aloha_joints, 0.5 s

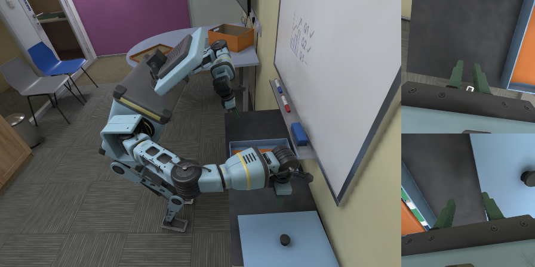R joints 128 37 -92 61 93 -92 15, 656 -325 89, -1 2 -100, 16 -99 -2, 54. L joints 142 38 -102 127 -98 83 -82, 467 140 112, 33 5 -94, 15 -99 0, 21. Torso joints 296. Base. Camera 563 -837 855, -23 72 -65, 97 20 -13
[2.479, 0.655, -1.779, 2.211, -1.719, 1.457, -1.429, 0.19, 2.226, 0.645, -1.598, 1.073, 1.628, -1.601, 0.265, 0.49, 0.296, 0.000, 0.000, 0.000]

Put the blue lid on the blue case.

[2.479, 0.655, -1.780, 2.211, -1.719, 1.457, -1.429, 0.19, 2.195, 0.611, -1.559, 0.626, 1.572, -1.606, -0.147, 0.53, 0.296, 0.000, 0.000, 0.000]
